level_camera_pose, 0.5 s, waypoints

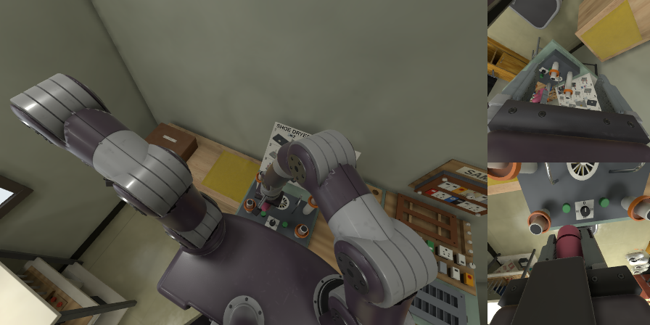R 95 759 272, 1 100 0, 91 -1 -41, 40. L -295 639 308, 44 90 6, -14 1 99, 94. Base. Camera 991, 0 85 53, 100 0 0
R524690318501600500591499459040 L426660327544590506486501599094 B500500500

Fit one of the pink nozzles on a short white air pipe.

R507698326500600500589500454001
